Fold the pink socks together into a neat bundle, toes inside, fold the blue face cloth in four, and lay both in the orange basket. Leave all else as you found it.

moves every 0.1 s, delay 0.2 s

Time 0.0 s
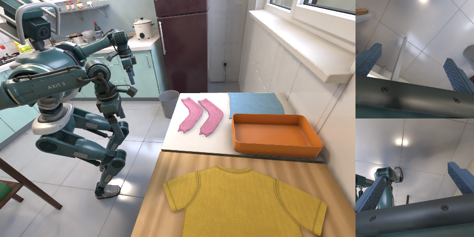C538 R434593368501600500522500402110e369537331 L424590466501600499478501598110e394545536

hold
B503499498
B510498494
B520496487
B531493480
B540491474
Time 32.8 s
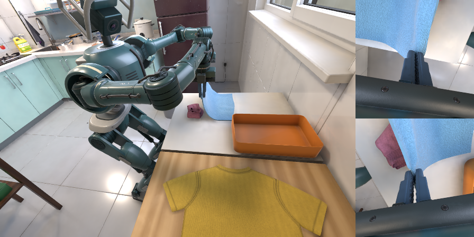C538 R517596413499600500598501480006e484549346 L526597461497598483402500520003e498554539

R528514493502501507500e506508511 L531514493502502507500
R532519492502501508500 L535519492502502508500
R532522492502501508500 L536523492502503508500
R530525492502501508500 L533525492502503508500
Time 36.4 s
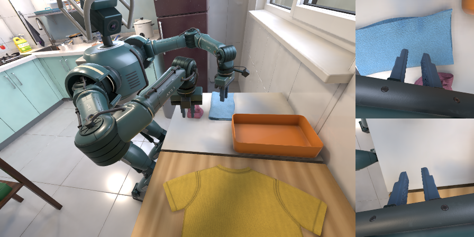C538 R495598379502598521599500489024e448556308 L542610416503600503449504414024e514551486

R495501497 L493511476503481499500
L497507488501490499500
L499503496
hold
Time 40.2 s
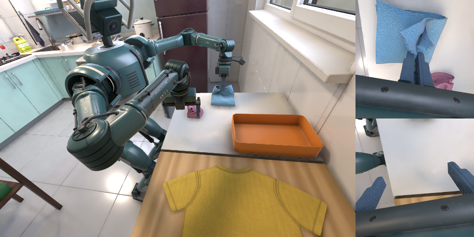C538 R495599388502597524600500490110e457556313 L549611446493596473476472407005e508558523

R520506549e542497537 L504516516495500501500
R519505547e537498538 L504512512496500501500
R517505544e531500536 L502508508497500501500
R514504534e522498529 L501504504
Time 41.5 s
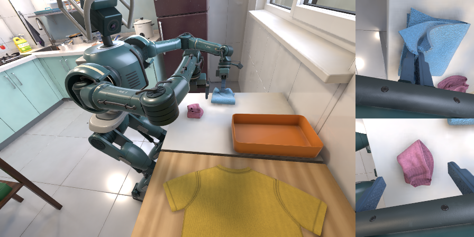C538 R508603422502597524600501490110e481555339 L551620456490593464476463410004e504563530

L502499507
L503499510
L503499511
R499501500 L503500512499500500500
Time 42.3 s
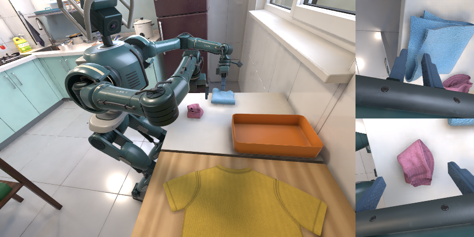C538 R507605421502597524600501490110e480557337 L553619463491591460477459412025e500564536

R496527498 L501495518470493501500
R499525502 L500496518468492501500
R500523505 L499499516468490501500
R500522506 L497503515469489502500
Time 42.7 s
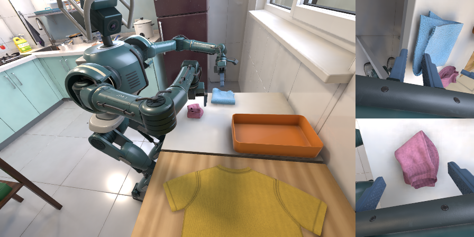C538 R505615420502597524600500490110e479563336 L554617470496571430483430431026e489571547

R500517504 L496505513470489503500
R501512502 L496505512472489503500
R500506502 L498504509478491502500
R500502501 L499503506485493501500
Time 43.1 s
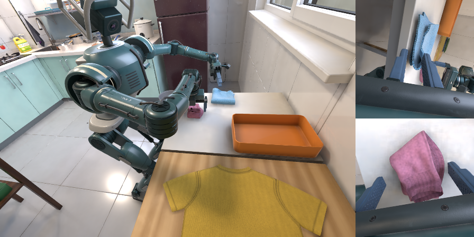C538 R505623422502597524600501490110e480567338 L552618477508534406493406466026e479579553

hold
hold
hold
hold
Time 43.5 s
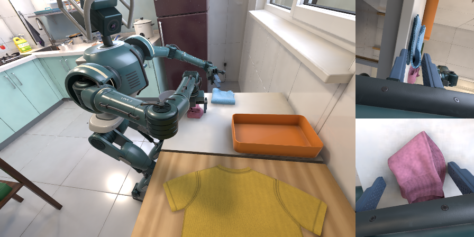C538 R506624422502597524600501490110e480567338 L552620479516517403496402483025e476582554

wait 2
L499500500
hold
L499500500
hold
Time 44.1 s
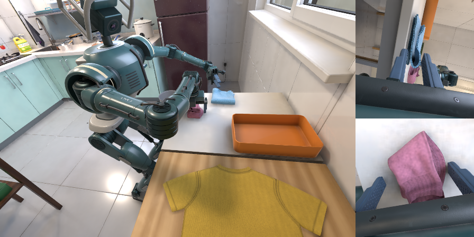C538 R506624422502597524600501490110e480567338 L551620479515517403496402482025e476582554

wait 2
R501500500500500500460
R502500500500500500460
R503501500500500500460 L500500500499500500500
R503501500500500500460
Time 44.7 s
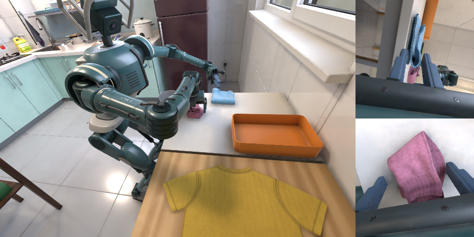C538 R506624422502597524600501490096e480567338 L551620479515517403496402482025e476582554

R503501499500499500460
R502501499500499500460
R502501500500500500460
R503501500500501500490
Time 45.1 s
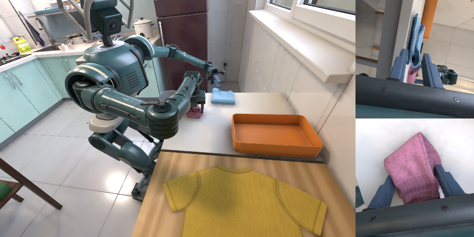C538 R507624422502597524600501491060e480567338 L551620479515516402496401483025e476582554

R503500500500500500490e501496501
R503499500500500500490
R503494500500500500490
R502486499500500500490
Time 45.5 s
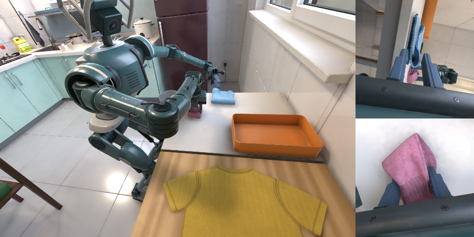C538 R508624422502597524600501491040e481566339 L551619479515516402496401483025e476582554

R504474497500502499490
R507466495500505499490
R515465488502511498500
R524468481503517496497
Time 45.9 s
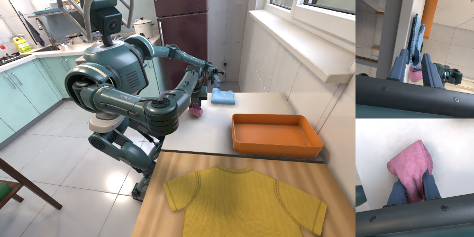C538 R510615421503597524599500487021e481562338 L551620479515516402496401483025e476582554

R532472474503523494500
R536476471504526494500e488488485
R539479469504527494500e489489487
R540482467504527493500e491492490
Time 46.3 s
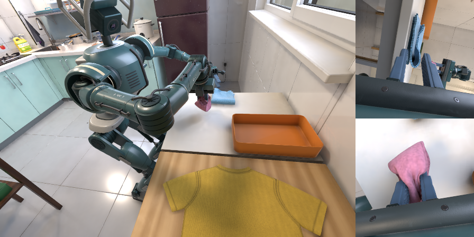C538 R522603412518595526591495458018e476556332 L551620479515516402496401483025e476582554

R542488466504527493500e492497491
R545495464504528493500e495501494
R547501462504528493500e498502498
R547502462504527493500
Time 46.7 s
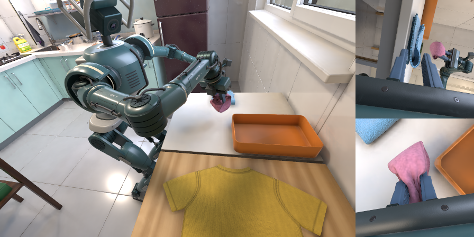C538 R541597398536591521566491425018e473555328 L551619479515516402496401483025e476582554

R547502462504527493500
R547502462504528493500
R547503462504528493500
R547503462504527493500e514504516
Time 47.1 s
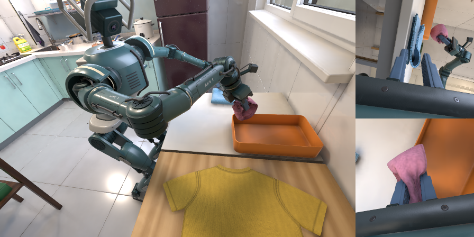C538 R561598382551586510531493405018e475557330 L551619479515516402496401483025e476582554

R546503464504526493500e514501519
R542503466503525494500
R533502474502519495500
R522500484501513496500
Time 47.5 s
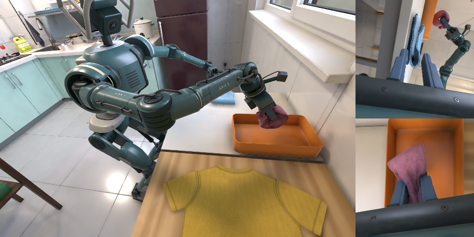C538 R580599367559581494492498400018e481558338 L551620479515516402496401483025e476582554

R511500492
R503500498500502499500
R500500501500500500500
R500500501
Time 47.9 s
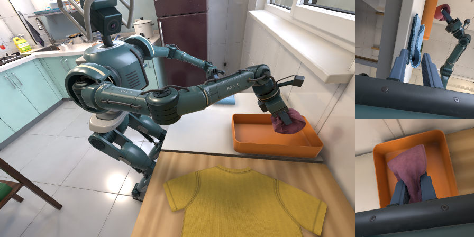C538 R586599363560579488480500402018e483559342 L551620479515516402496401483025e476582554

hold
hold
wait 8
R501502500
R508510499
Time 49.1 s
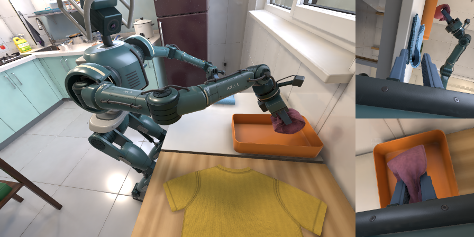C538 R586599363560579488481500402018e483559343 L551620479515516402496401483025e476582554

R516520499
R521529499500499500500
R521532498
R515532498
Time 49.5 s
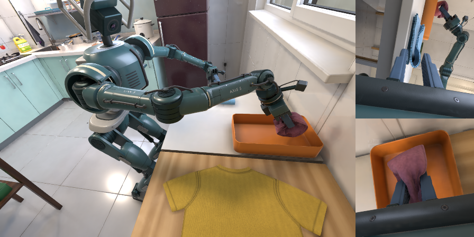C538 R592607363560579488481500402018e486563350 L551620479515516402496401483025e476582554

R508529499
R503524499
R502519499
R501511500
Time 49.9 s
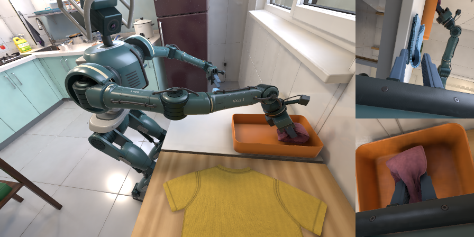C538 R596619362560579488482500402018e489569359 L551620479515516402496401483025e476582554

R501504500
hold
hold
R500500500500500500540
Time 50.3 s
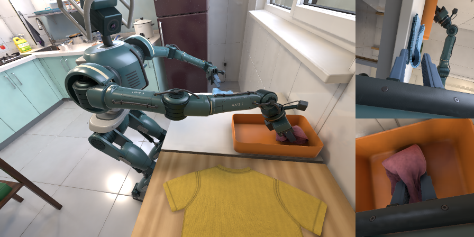C538 R597622362560579488481500402018e489571361 L551619479515516402496401483025e476582554

R500500500500500500540
R500499500500500500540
R500499500500500500540
R500499500500500500540
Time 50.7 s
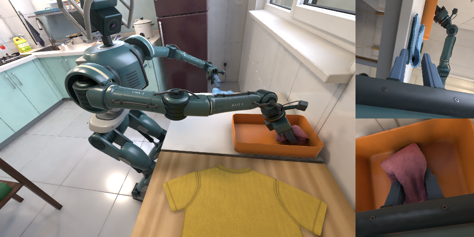C538 R597622362560579488482500402040e489571361 L551620479515516402496401483025e476582554

R500500500500500500539
hold
hold
hold
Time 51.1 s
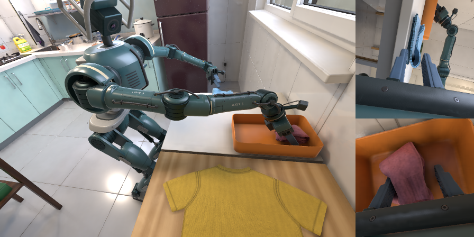C538 R597622362560579488482500402076e489571361 L551620479515516402496401483025e476582554

hold
hold
R500499500
R500498500
R500497500
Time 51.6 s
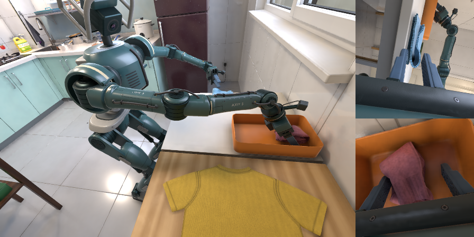C538 R597622362560579488482500402088e489571361 L551620479515516402496401483025e476582554

R500497500
R499495500
R498490500
R495480501
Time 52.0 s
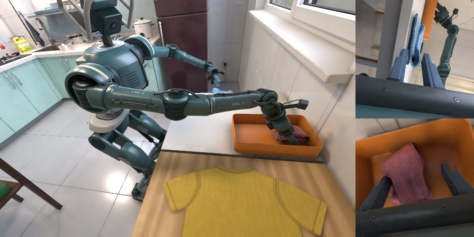C538 R597620362560579488481500402088e489570360 L551620479515516402496401483025e476582554

R491470503e495483477
R487464506e492477474
R484463512500498501500
R480472524500495503500
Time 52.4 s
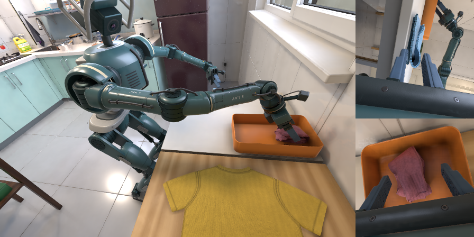C538 R593609363560579488482499402088e487563351 L551619479515516402496401483025e476582554

R477482536500492505500
R474492547500489506500
R471498554500487506500
R470501557500487507500
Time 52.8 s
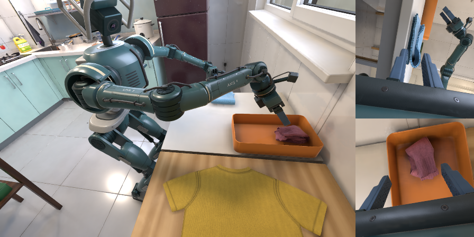C538 R583600377557582494492498400088e485558346 L551620479515516402496401483025e476582554

R470502557500487507500e504494509
R471502558500487507500
R471502556500488507500
R471502555500488507500
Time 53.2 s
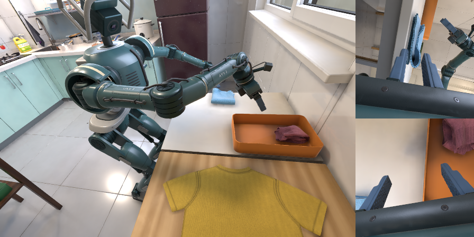C538 R570601400549587503511497401088e486557349 L551620479515516402496401483025e476583554

R471505551500489506500
R471511547500490505500
R472514542500491504500
R473517538500493504500e505505515
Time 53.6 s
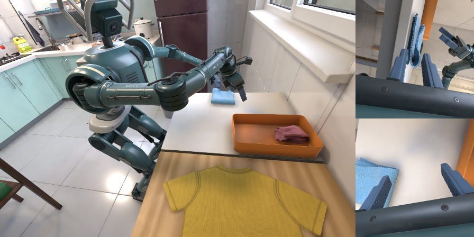C538 R557603422541591510527499404088e489557357 L551619479515516402496401483025e476582554

R476516534500494503500e505505514
R482513526500496502500e503504511
R487510517500497502500
R494503508
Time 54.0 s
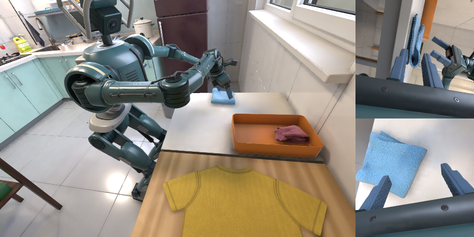C538 R546609436536593513536499407088e490560363 L551620479515516402496401483025e476582554

hold
hold
hold
R502503502501500500460 L501501495500500500534
R504507504500501500460 L502502490
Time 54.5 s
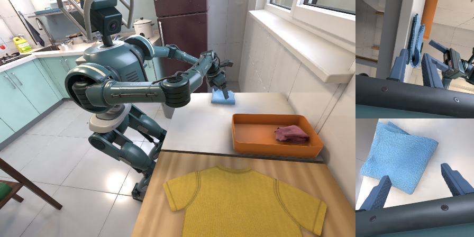C538 R545610438534593513537500407088e491560364 L551620479515516402496401483025e476582554

R505510506500501500460 L503503485
R506510506500502500461 L503503484
R506511506 L503503484
R505513506500501500500 L503503485
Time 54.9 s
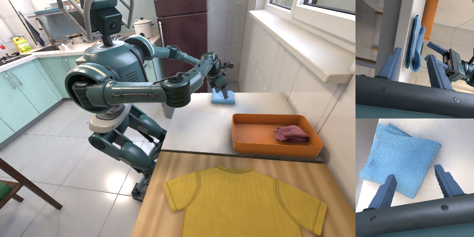C538 R547614440535593513535500406059e491562367 L552621473515516402496401483055e478584552

R502515504 L503503486
R501517501 L502502488
R500515501 L501501492
R501511504
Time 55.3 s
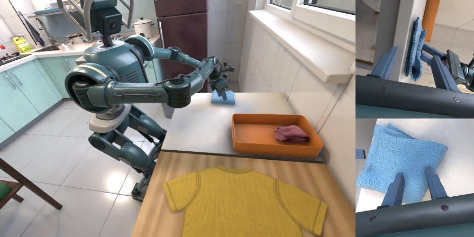C538 R548620441535593513535500406038e491565369 L554622468515516402496401483059e480586549

R503506510
R504504516500499500500
R505503520500498500500
R505503521500497500500e501500521
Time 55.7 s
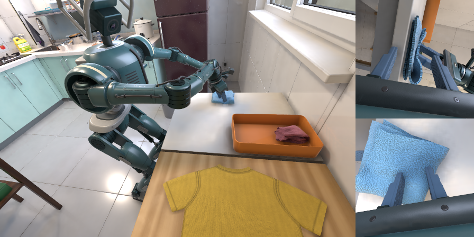C538 R549622445535593513535500406038e491567373 L554622467515516402496401483059e481586549

R505503522500497500500e501500524
R505503521500497500500e500501523
R505504520e499500522
R504503516500498500500e499500518
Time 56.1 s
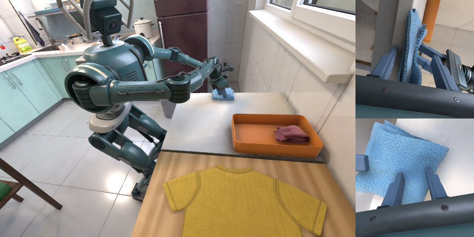C538 R551622453535593515538500408038e491567382 L554622467515516402496401483060e481586549

R502503510e499502511
hold
hold
hold
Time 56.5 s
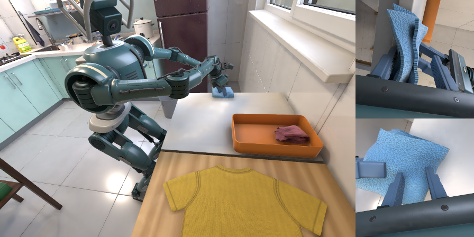C538 R552622458534593515540500408038e491567387 L554622467515516402496401483060e480586549

hold
hold
L501501501
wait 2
L501500500
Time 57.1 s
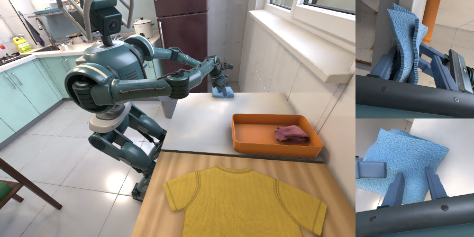C538 R552622458535593515540500408038e491567387 L554622467515516402496401483060e481586549

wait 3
L500501501500500500460
L500502501500500500460
L500502501500500500460
L501502501500500500460
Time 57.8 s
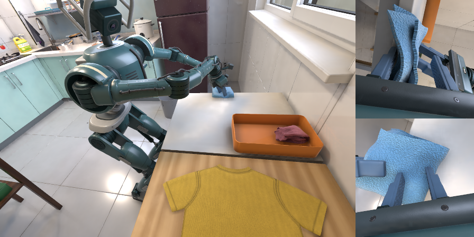C538 R552622458535593515540500408038e491567387 L554622467515516402496402483054e481586549

L501502501500500501460
L500502501
L500502501500500500500
L500502502
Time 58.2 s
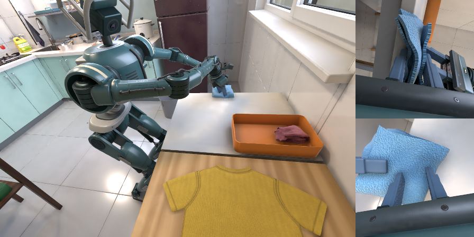C538 R552622458534593515540500408038e491567387 L554623468515516403497401483019e481586549

hold
hold
hold
hold
